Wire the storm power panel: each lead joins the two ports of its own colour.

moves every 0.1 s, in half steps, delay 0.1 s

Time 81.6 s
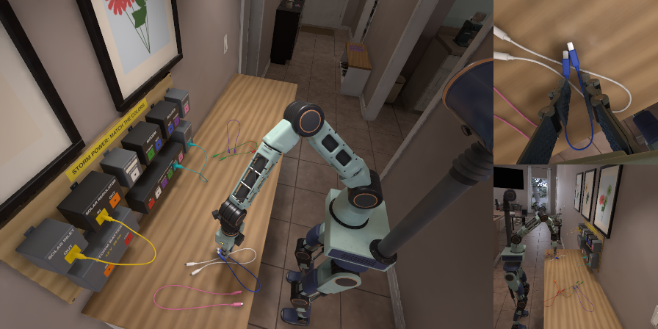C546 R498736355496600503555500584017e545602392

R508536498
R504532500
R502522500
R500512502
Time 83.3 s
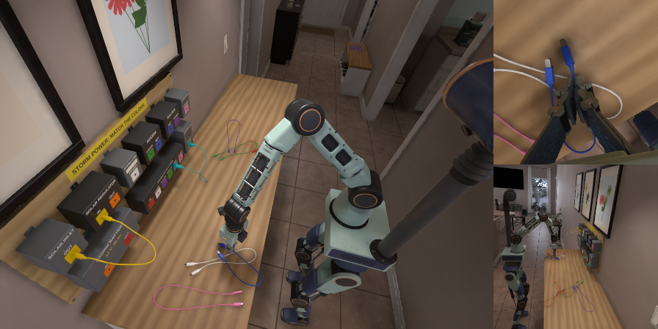C546 R499738365496600503564500577001e547601396

R501520544500514498500
R499532520
R500530504
R500516498
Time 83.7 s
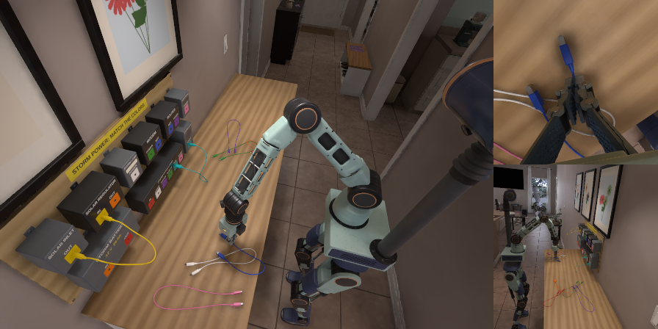C546 R499743371497600503568500573001e545604398

hold
hold
hold
hold
R500500500500500500529
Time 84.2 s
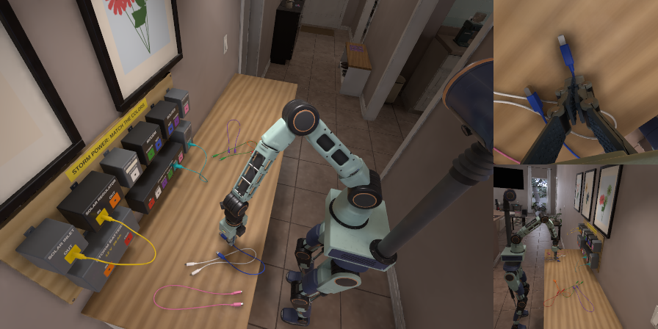C546 R499744371497600503568500573001e544604398

hold
hold
hold
hold
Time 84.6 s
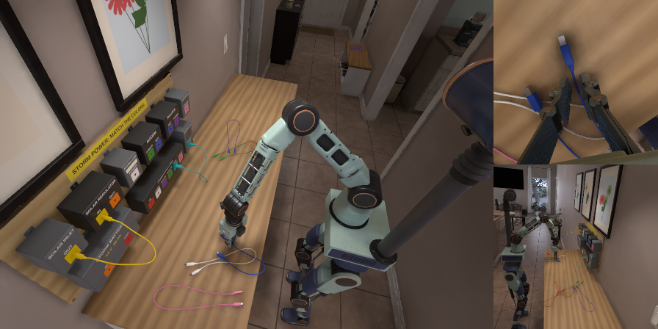C546 R499744371497600503568500573030e544604398

hold
R500486500
R500460500502500502500
R498452502510500507500
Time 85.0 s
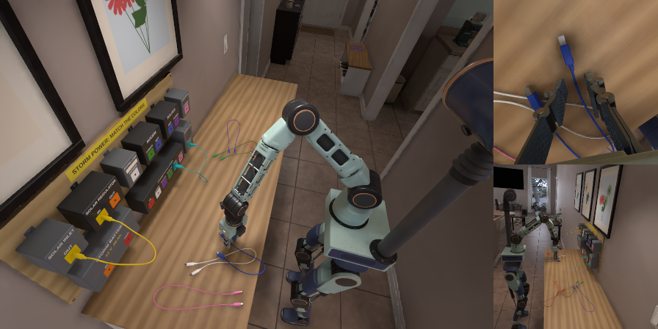C546 R499741371496600504568500573030e547601398

R496466506521500515500
R494486506531500522500
R492494508540498530500
R490496509542498534500e511498373
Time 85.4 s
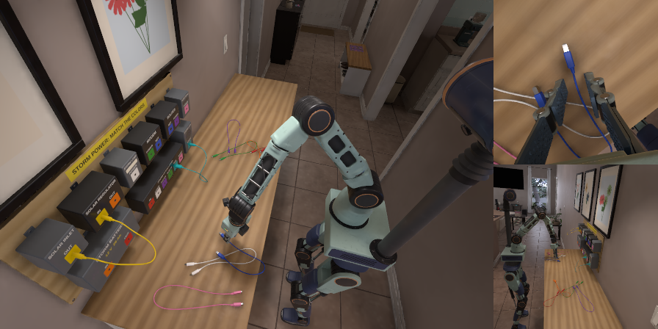C546 R498735372483596522568496573030e551594378

R490498509540498536500
R491500511536496538500
R490498509532494542500
R488498509531492544500
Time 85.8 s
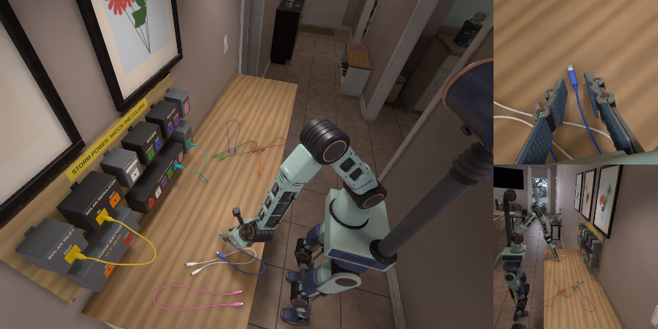C546 R496735374461581544568494573030e552597360

R488498509531490544500
R492498504522492535500
R496500500509496518500
R498500502502498506500
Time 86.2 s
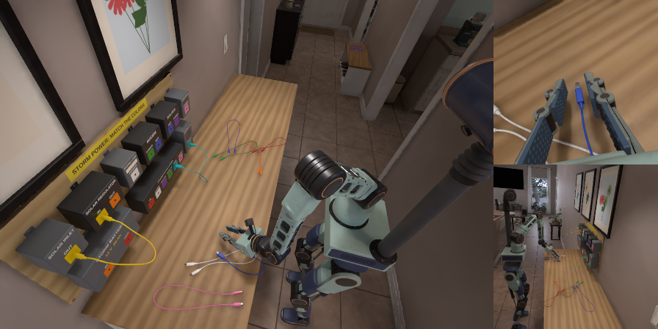C546 R494734375436554554564500577030e548610343

hold
hold
R500522500
R498544500
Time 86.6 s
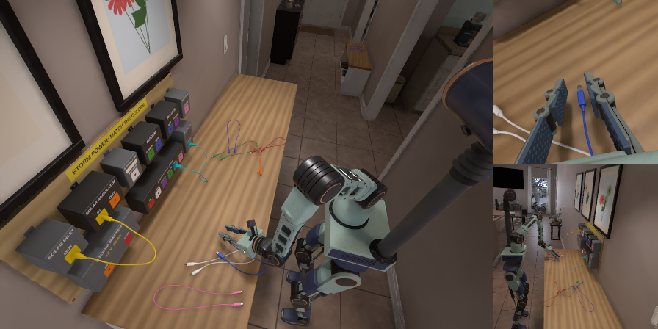C546 R494734376434553554564500577030e548610343

R496546500
R500538502
R502528502
R500522500500500498500
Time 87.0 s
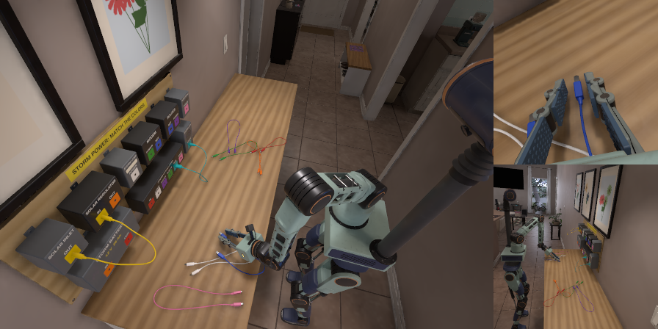C546 R493743376435553554564500577030e543620340

hold
R500504500
hold
hold
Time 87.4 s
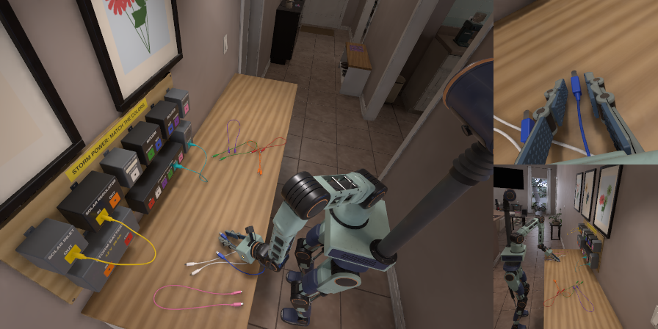C546 R493745376435553554564500577030e542621340

R500504500500500498470
hold
hold
hold
hold
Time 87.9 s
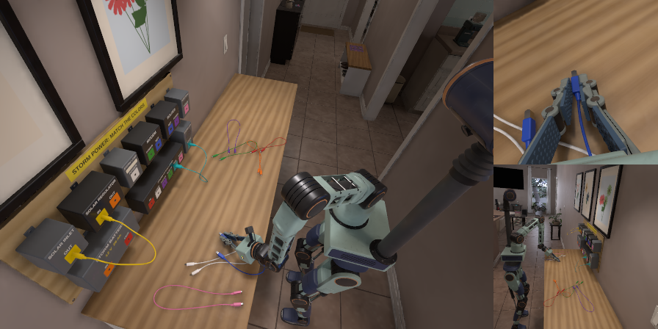C546 R493745376435553554564500577011e542621340

hold
R502488502
R502460502
R492434506508498498500
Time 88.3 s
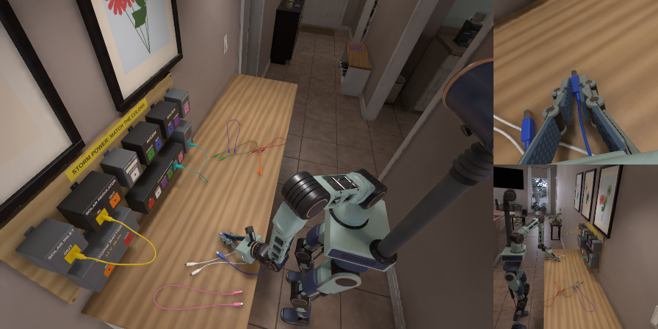C546 R493743376435553554564500577011e544617341

R481424517520496491500
R470422528531494484500
R462420536539490482500
R456418541543488480500
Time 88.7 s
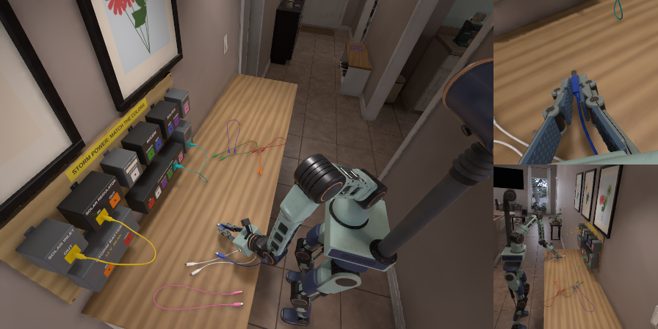C546 R488726381437549561560481578011e551606345

R456420541545490479500
R454418541545488479500
R454418541545488477500
R456418541545488477500
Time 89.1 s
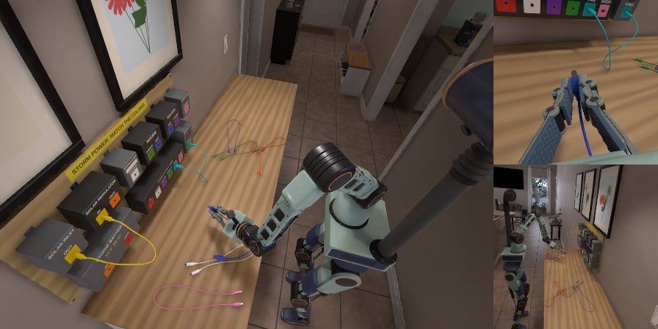C546 R479708390439538570547447570011e554601348

R456418541547488479500
R456418541547488479500
R454418541545488477500
R456418541545488477500
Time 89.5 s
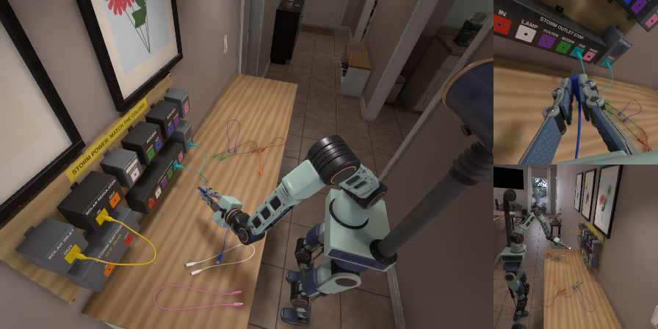C546 R469690399438523575530419550011e556598350

R456418541545488479500
R456418539545488479500
R456420539545488477500
R452426539541488480500
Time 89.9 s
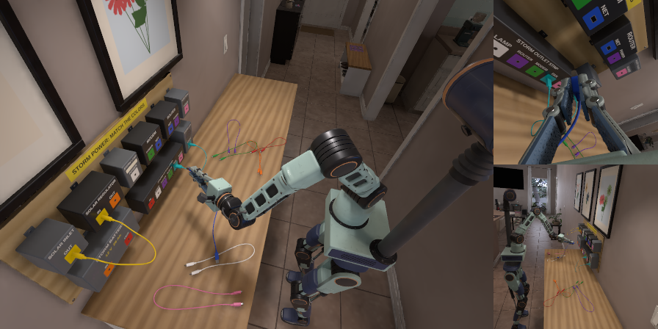C546 R459672408435509575512403522011e557596353

R446436537535490484500
R438458530523494489500
R429482524512496495500
R441496515
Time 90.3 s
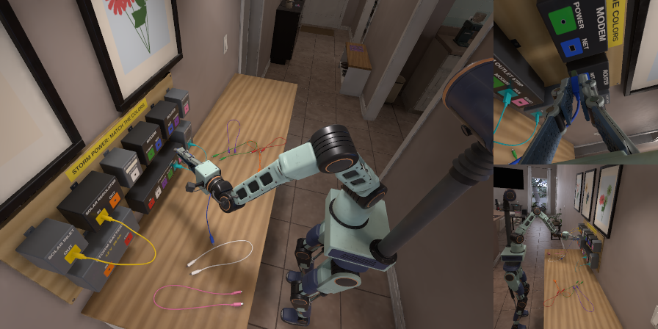C546 R446660415431500572500400500011e553598355

R470502508
hold
R502500498
hold
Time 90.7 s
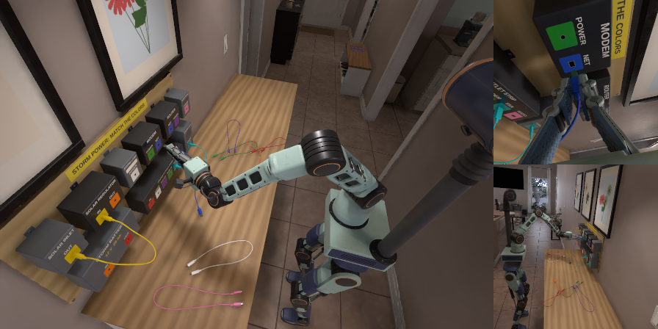C546 R441660417430499572500400499011e551600356

hold
hold
hold
hold
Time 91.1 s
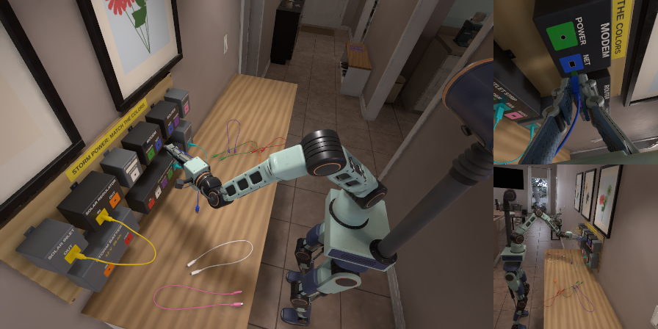C546 R441660417430500572500400499011e551600356

hold
hold
hold
hold
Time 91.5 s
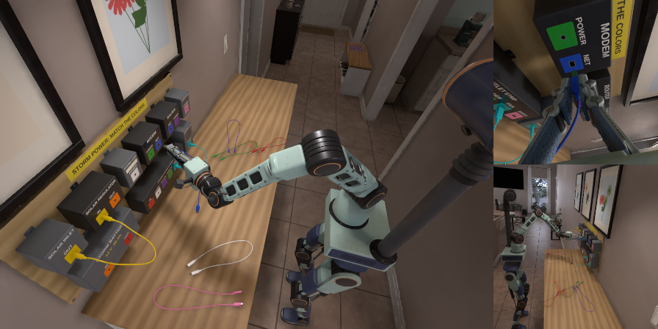C546 R441660417430500572500400500011e551600356

hold
R498500502
R486502507498502500500
R475502513496502498500
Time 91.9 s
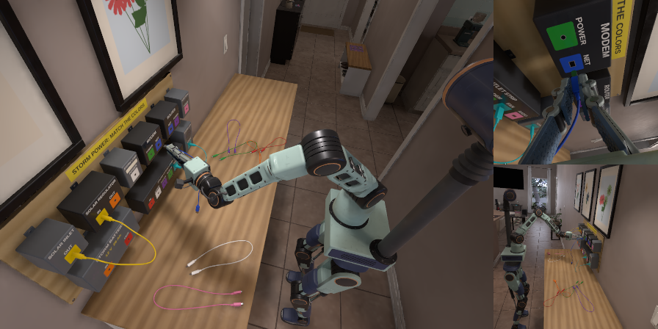C546 R440660417430500572500400500011e551600356

R477502511
R484500505
R488500501
R488500503
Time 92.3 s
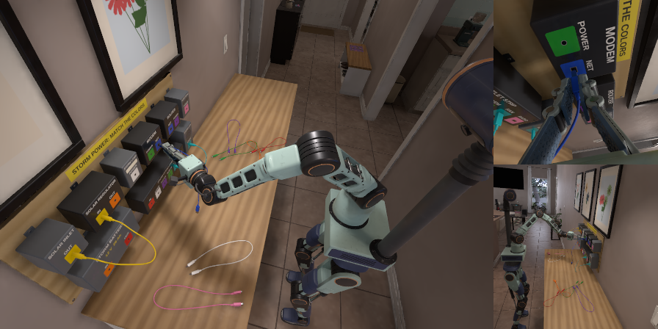C546 R435661419431501572499400501011e548602357

R486500505
R486500505
R484500505
R482500505
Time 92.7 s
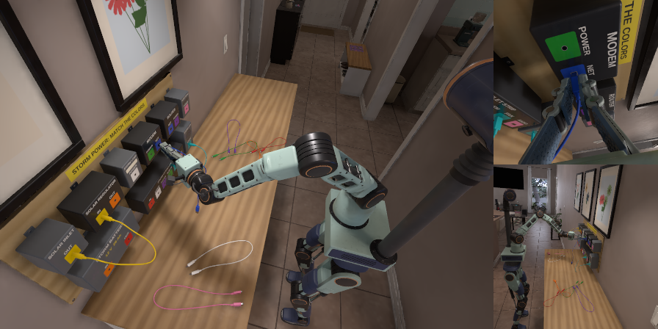C546 R433661419431501573499400501011e547604357

R478500505
R476500507
R478500507
R482500505
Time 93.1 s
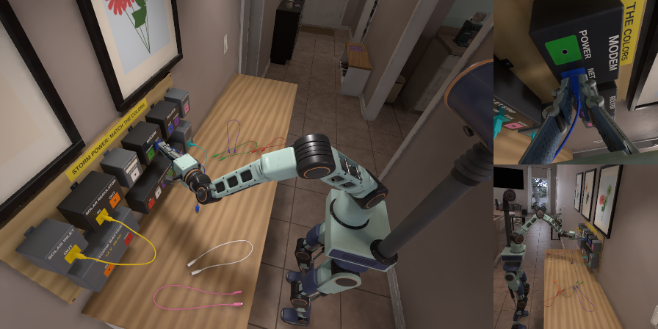C546 R432661420432502573499400502011e546605357

hold
hold
hold
R492500502
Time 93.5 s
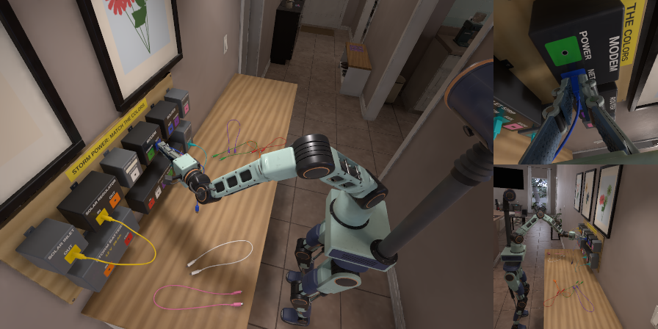C546 R432661420432502573499400502011e546605357

R498500500500498500519
R500500500500498500500
hold
hold
